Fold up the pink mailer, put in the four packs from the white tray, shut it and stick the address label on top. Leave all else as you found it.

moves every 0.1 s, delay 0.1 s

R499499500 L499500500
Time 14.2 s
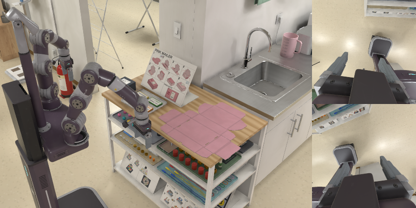C535 R480796600500600499557499418094e424700609 L352789755500600500557500418094e340694699

R499497500 L499497500
R500492500e500493500 L499492500e500493500
R500485500e501485500 L500485500e500484501
R499479500e500480500 L500479500e500480500
R499474500e498478500 L499475500e499480497
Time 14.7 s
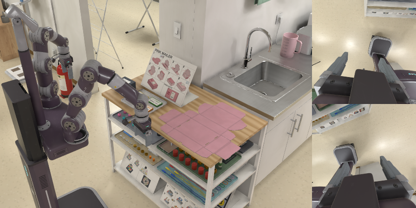C535 R480789600501600499557499418094e423694609 L353781755500600500557500418094e340688699

R499475500e498478500 L499475500e499479498
R499477500e499479500 L499477499e500478499
R500479500e500480500 L499480500e500480500
R499480500e500480500 L499480500e500480500
R499481500e501480500 L499481500e500480501
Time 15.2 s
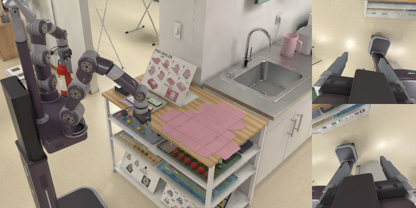C535 R480777600500600499557499418094e423683609 L352770755500600500557500418094e340677698

R499480500e501480500 L499481500e500480501
R499479500e500480500 L500479500e500480500
R500479499e500480500 L500479499e500479500
R500481499e501481500 L499482500e500480501
R499486500e503482500 L499487500e501481504
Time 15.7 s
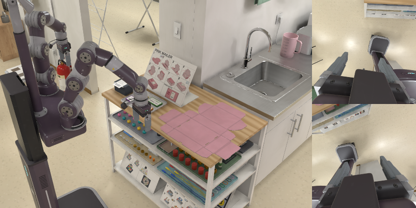C535 R481767600501600499557499418094e423672609 L352759755500600500557500418094e340666699

Re503489500 L499493500e501488503
R499498500
hold
hold
hold
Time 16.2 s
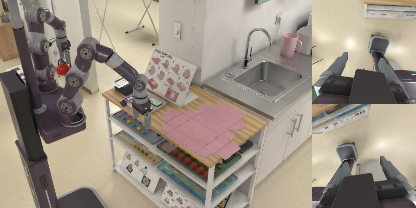C535 R480765600500600500557499418094e424669609 L352758755500600500557500418094e340663699

R501514520500500500487 L520516500500500500487
R503529539500500500473 L541534501500500500473
R505535547 L549540502
R505535549500500500487 L550541502500500499487
R504535547 L549540501
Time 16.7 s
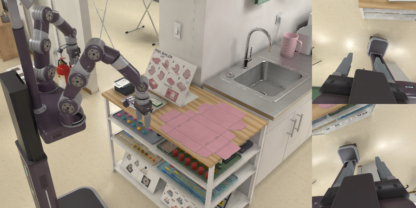C535 R483781621500600499557499418054e433674616 L375777756499600499557500418054e350667714

R502534545501500500486 L548539500501500498486
R502534544 L547539499
R503534546501500499487 L547540499500500498487
R503534546 L547539500
R503534546501500499486 L548539501501501498486
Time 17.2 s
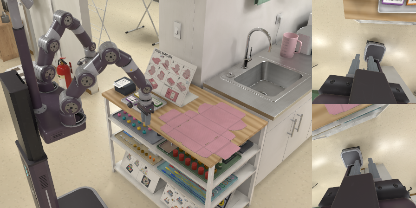C535 R484799644500600499557499418027e445686631 L398796757499600499557500418027e373682729

R503535546 L548539500
R504535546502500500487 L548539500500500499487
R503535545 L548540500
R503532543501500499500 L545537500501500498500
R501519526 L527522499
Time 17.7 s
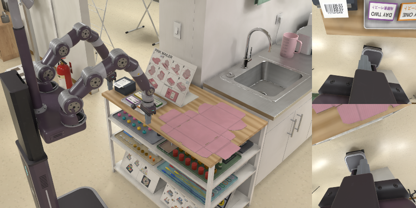C535 R487818669500600499557499418000e452704649 L424818758498600500556500417000e393704733

R499506509 L508507499
hold
hold
hold
L501500500
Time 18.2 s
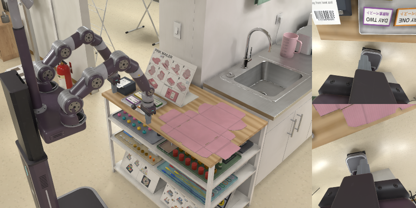C535 R486820671500600500557500418000e452706650 L426820758500600500556500417000e395706733

hold
L500499500
R499498499
hold
hold
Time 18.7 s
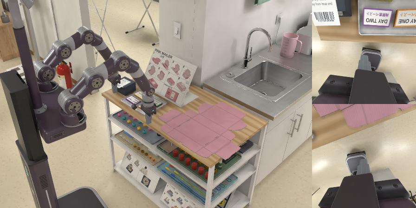C535 R487819671500600500557500418000e452705650 L427820758500600500556500417000e395706733

hold
L500499499 B501498500
B504493501
L500499499 B508487503
B512480504
B516472505
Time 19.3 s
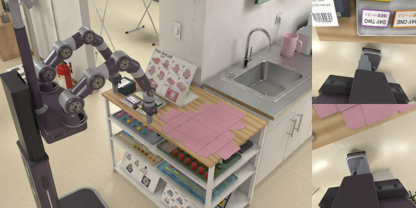C535 R492819670501600500557499418000e458706648 L431820756500600500557500418000e400706731

B520465507
B523460508
B526455509
B529450510
B531447510
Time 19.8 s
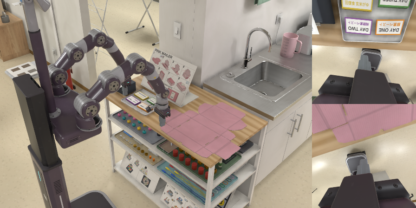C535 R515819663501600500560500420000e482706640 L452820747500600500560500420000e421706721

B533444511
B534442511
B535440511
B535440512
B534441512
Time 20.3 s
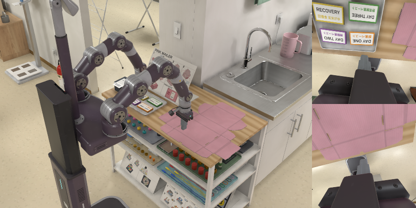C535 R548820654500600500563500423000e516706630 L482820736500600500563500422000e452706708

B534442511
B532445511
B531447510
B529451509
R499499500 B526456509
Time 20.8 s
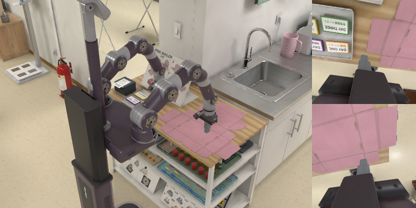C535 R577820648500600500566500425000e547705622 L507820727500600500566500425000e480706698

B523461508
B518468506
B515474505
B511480504
B507487502
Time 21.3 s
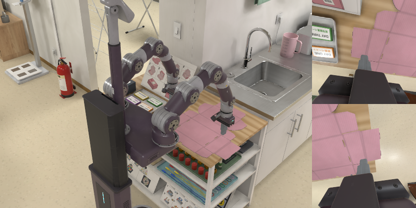C535 R596820645500600500568500427000e565705619 L524820722500600500568500426000e496706692

hold
hold
hold
hold
hold
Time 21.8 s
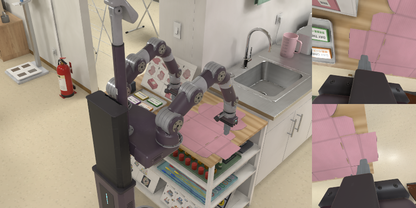C535 R598819644501600500568500427000e567705618 L526820721500600500568500427000e498706692

hold
hold
hold
hold
R512514510501500499500 L510514511501500499500
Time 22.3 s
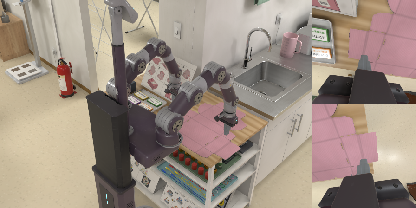C535 R598820644500600500568500427000e567706618 L526820721500600500568500427000e498706692

R525530521502500498500 L521530523502500498500
R530537526502500497500 L526537528502500498500
R530537527503500497500 L526536529503499497500
R529536526503500496500 L524535528503499496500
R526533522503500496500 L522532525503500496500
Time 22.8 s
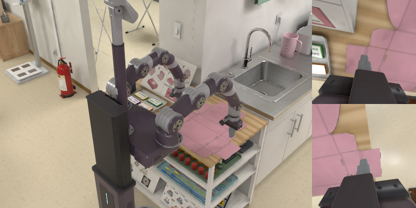C535 R612836656503600503568500427000e573732624 L538837735503600503568500427000e503731699

R515525513 L513524515
R505516504 L504516505
R500509500 L500509500
R498507499 L499506498
R493503499 L499503493
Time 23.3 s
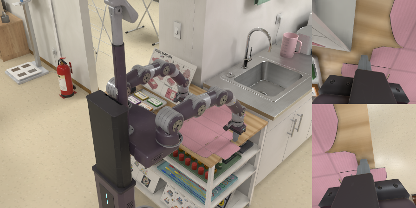C535 R617847661506600505568499427000e574744625 L542847740505600505568500427000e504743699

R487502498 L497501488
R483502493 L492502484
R482502488 L486502483
R481502484 L483502483
R482502484 L484502484
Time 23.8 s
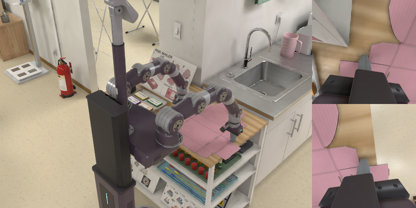C535 R612847659508600506568499427000e573737625 L539847735506600505568500427000e504737698

R487502489 L488502489
R493500494 L494500495
R498492497 L497492498
R497484500500500500528 L498484499500502501514
R482484506499500501500 L494482488500513501500
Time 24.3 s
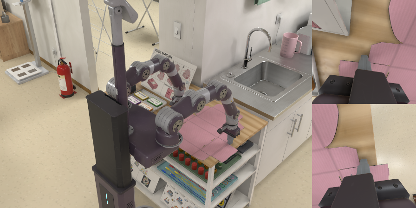C535 R608844656507600505568499427013e572732625 L536844732505600505567500426014e504732698

R463490511498500502540 L488487473499526502514
R455493514498500503527 L485490467499531502500
R454494514498500503529 L485492467500532503514
R454494514498500503500 L485492465500532503500
R454496513498499503503 L486491466499531503514
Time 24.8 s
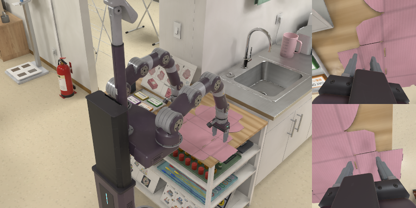C535 R588841662503600502568500427082e561724633 L530839717504600503524502403042e504720692

R455504512498499502500 L486491466499532503500
R459513510 L486492465499532503515
R475516505500500501500 L489494462499532502500
R491514501 L493496459499532501516
R499510500 L496498456500531501500
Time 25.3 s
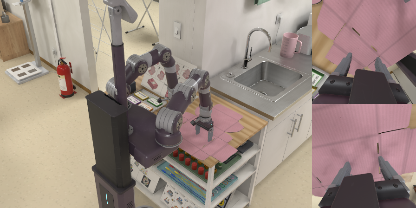C535 R569846667501600500568499427085e552727640 L523835695501600500458501409087e506712682

R500506499 L497499457500529501500
R500504499 L498499473499518500500
hold
L500501499500501500507
L497502488503504493500
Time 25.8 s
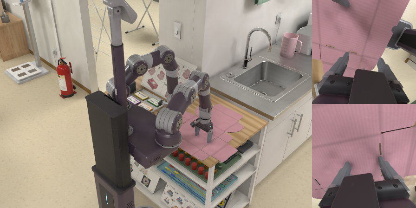C535 R569847667500600500569500427085e552728640 L523835683501600500434500425094e510711675

L494503471505509484500
L492504464506508477500
L490505466507504472500
L491502478505501477500
L495500490502500489500
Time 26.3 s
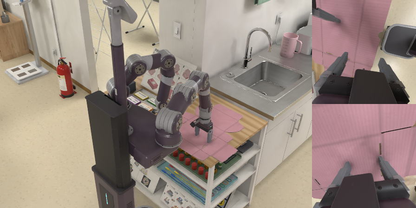C535 R569847667500600500569500427085e552728640 L519838669535593511433533434094e511718667

hold
hold
hold
hold
hold
L499498499
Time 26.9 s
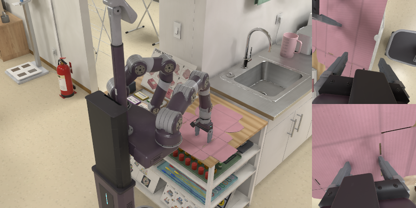C535 R569847667500600500569500427085e552728640 L519838667541591511435538434094e511719666

hold
L499499499
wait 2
R500504499 L500500500
R500505499e501505501 L500501500e501502501
Re502504502 Le503502502
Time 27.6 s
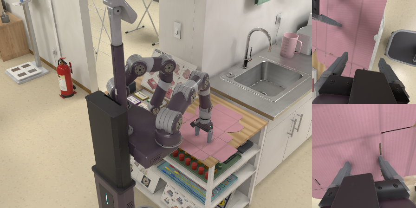C535 R569847667500600500569500427085e552728640 L518838667541591511435538434094e511719666

Re502503502 Le504502502
Re502503502 Le503501501
R500504499e501503501 L499499499e502501501
hold
Re501504500 Le500500500
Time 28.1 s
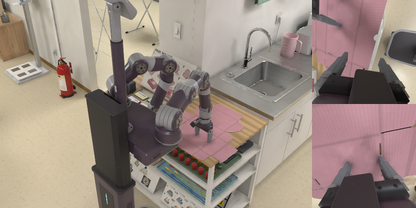C535 R569847668500600500569500427085e553728641 L518838667541591511435537434094e513720667

L500499500
hold
hold
R499503499 L510512503
L519524506500499500500
R498503499 L518524506
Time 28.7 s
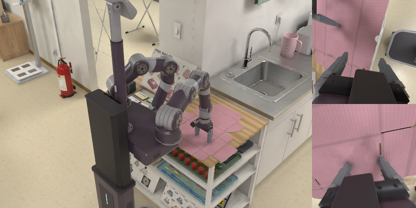C535 R569847668500600500569500427085e553728641 L524845669540591512435537433094e514724667

L512518504
L507509503
L505501504
L504493504
L502488503
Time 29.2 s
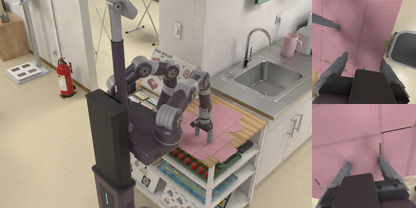C535 R569847668500600500568500427084e553727641 L527847671540591512435537434094e515727668

L503485504500500500500
L504484504500500502500
L506483504499500505500
L508481505498499507500
L510480508498499508500
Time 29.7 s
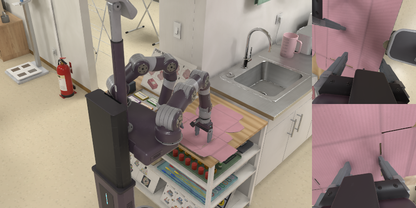C535 R569847668501600501568500427085e553728641 L529839673533594510432531433094e514716668

L513480511498499510500
L517482514497499511500
L520484515497499511500
L518489514498499508500
L512495513500499505500
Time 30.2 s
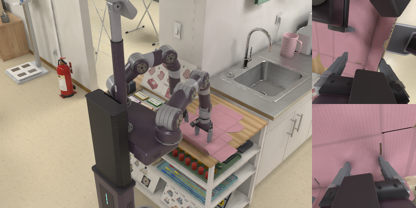C535 R569847668501600501568500427085e553728641 L536831680513599505427513432094e514707670

L509498510500499504500
L510498508498499504500
R499503497 L513499509498499503500
L517503514
L520507518
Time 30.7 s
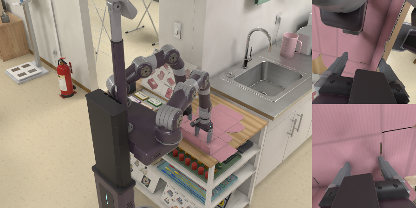C535 R569847668501600501568500427085e553728641 L543831687506600502427506432094e516709673

L517513516
L513517513
L508517508
L501513502
L489502491
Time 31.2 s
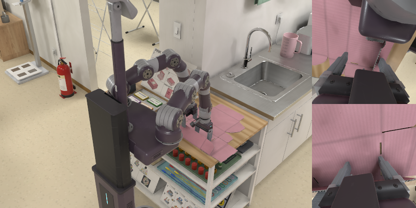C535 R569847668501600501568500427085e553727641 L548837691506600502428505431094e518717676

L482491484
L478489480
L476490486500500500489
L471487504500500501500
L464483515499500502500
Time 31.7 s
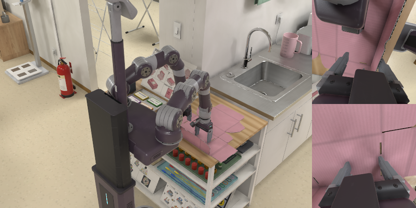C535 R569847668500600500568500427084e553728641 L534830687506600502428506431083e514708675

L457486509499500503500
L457491500500500503504
L465496494
L474498492499500501500
L478499492499500501500
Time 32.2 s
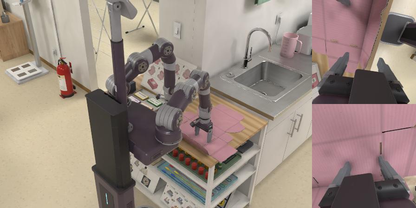C535 R569847668501600500568500427084e553728641 L517827686503600502427503431087e507701679

L478499492499500501504
L472499490
L461499486499500502503
L460506485
L466519487500500502500
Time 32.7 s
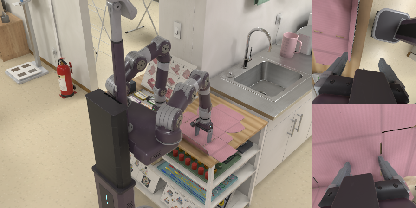C535 R569847668501600501568500427084e553728641 L500828680501600500427501431094e504702683

L478532491
L491541496
L498533499
L499514499
L500501499
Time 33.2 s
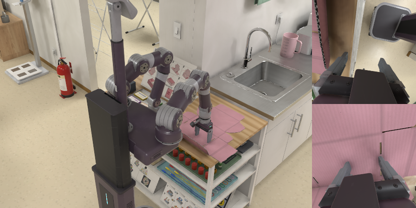C535 R569847668500600500568500427084e553727641 L494844678500600500427500431094e508720687

Le481496487
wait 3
L500500499
Le481495488
Le481495488
L501500499
Le481495487
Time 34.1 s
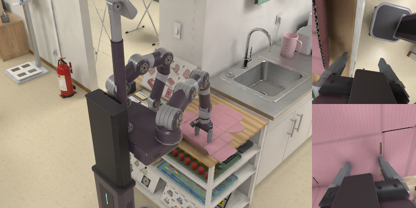C535 R569847668500600500568500427084e553727641 L494844678500600500427500431094e508720687

Le481495488
Le480495488
Le480495488
Le480495488
Le480495488
Le480495488
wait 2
R499503498 L506499516500502500500
R499503499 L513499531500504500500
L516499531
L519499525
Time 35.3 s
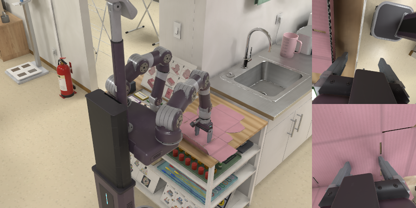C535 R569847668500600500568500427084e553728641 L498844686500600500425500434094e504718692

L527499518
L535499512
L540499500
L540499489500500499496
L532498482
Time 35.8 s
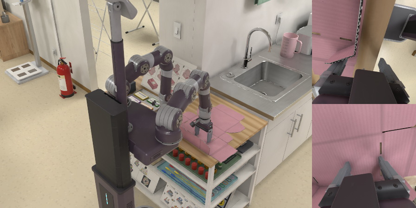C535 R569847668500600500568500427085e553728641 L515844692500600500425500434093e511718686

L525497480500501499470
L521497480
L516499482500500500460
L509500490500500500460
L504499497500500500470
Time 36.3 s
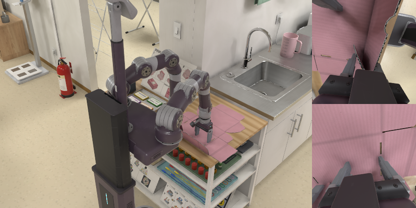C535 R569847668500600500568500427084e553728641 L527843682500600500425500434020e516718676

L501499500
L499499499500500500540
L499499499500501500540
L499499499500501501538
hold
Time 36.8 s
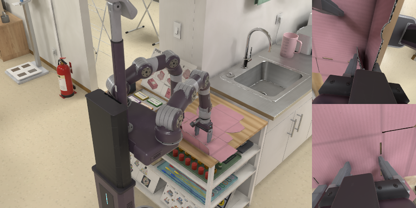C535 R568847668500600500568500427084e553728641 L527843682500600500425500434055e516718676

L500499500500500500500
hold
L499499501500500500520
L493500508
L486500515500500500505
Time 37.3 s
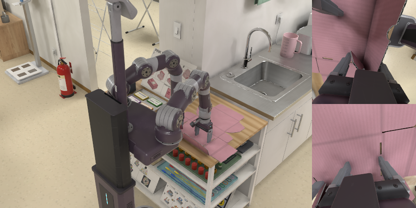C535 R568847668500600500568500427084e552728641 L526843684500600500425500434080e516718677

L481499521
L479499526500498500486
L483498534500490500500
L491497541500480500490
L502497537500474500500
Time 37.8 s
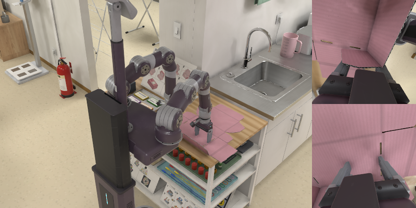C535 R568847668500600500568500427085e553728641 L517843700500600500436500423063e507718691

L512497530500471500493
L518497525500469500500
L520498522500470500497
L521499521501470500500
L523498520500470500507
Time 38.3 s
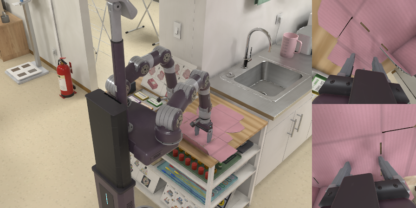C535 R568847668500600500568500427085e553727641 L526842715500600499488499401053e506722695

L527498518499470500500
L530498517499470499510
L532499515499471499500
L534499514498471499510
L535499514498470498500
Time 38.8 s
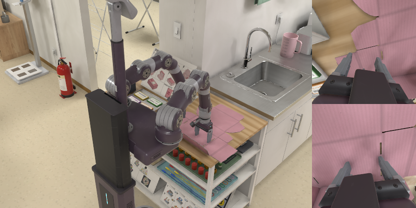C535 R568847668500600500568500427085e553727641 L543841725501600497544496410080e508733695

L532498513499472498500
L519499508499483499500
hold
hold
L500499500
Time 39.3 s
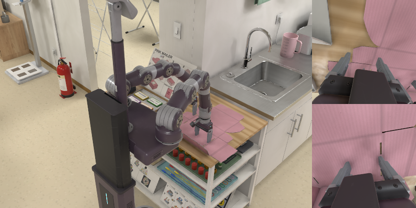C535 R568847668500600500568500427085e553727641 L552841729503600495566494425080e509741695

hold
L500500499
R499503499 L499506500501500500500
L499512501
L498514501
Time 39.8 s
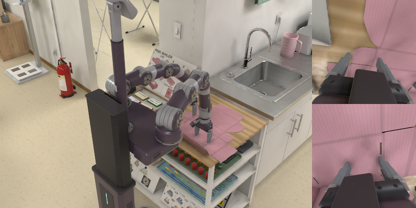C535 R568847668500600500568500427085e552727641 L552844729503600496566495425080e509745695

R499504499 L498513500501500500500
L502508497
L505502493
L504501493
L503499495
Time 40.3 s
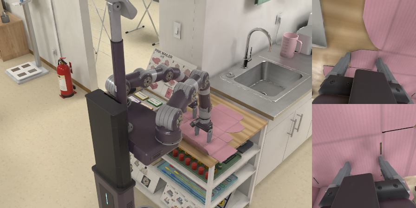C535 R568847668500600500568500427085e553728641 L552847728502600498566497425081e509748693

L502496497499500499500
L502493497
L502488496498500498500
L502485496
L503482494498500498500
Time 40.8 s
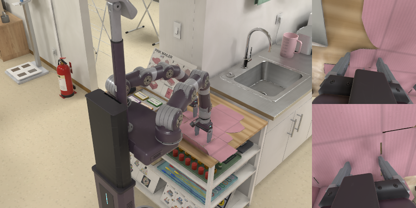C535 R568847668500600500568500427084e553727641 L553843728504600496566494425081e510743694

L505480492497500498500
L508480489497500498500
L510481485
L514483482498500499500
L516487479498500499491
